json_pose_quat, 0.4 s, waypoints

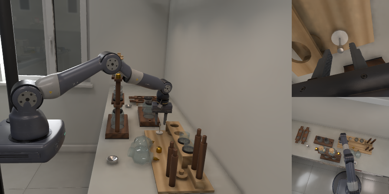R 669 269 903, 0 12 -99, -100 4 0, 37. Base. Camera 430 -908 1399, 12 95 -28, 99 -11 5
{"arm": {"position": [0.669, 0.269, 0.903], "rotation": [0.043, -0.692, 0.720, 0.042], "gripper": 0.037}, "base": [0.000, 0.000, 0.000]}

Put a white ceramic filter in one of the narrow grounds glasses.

{"arm": {"position": [0.669, 0.271, 0.895], "rotation": [0.044, -0.695, 0.716, 0.042], "gripper": 0.000}}
